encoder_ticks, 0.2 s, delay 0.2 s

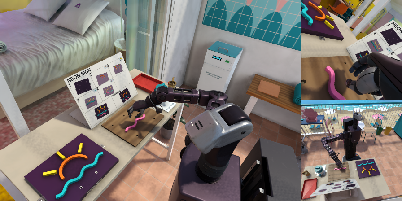R joints 115 104 -120 118 85 -42 -4, 400 -373 84, 15 5 -99, 93 32 16, 18, tips 13 40 102, 18 71 105, 3 71 105, -7 27 56, -16 28 52. Torso joints 631. Base. Camera 139 314 812, 21 -74 -64, -94 -33 8
3358,3233,686,3396,3017,1569,1999,18,13,40,102,18,71,105,3,71,105,-7,27,56,-16,28,52,631,0,0,2048

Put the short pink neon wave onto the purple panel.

3329,3242,651,3346,3058,1627,1907,17,13,40,102,17,71,104,4,70,106,-8,27,57,-16,28,52,631,0,0,2048
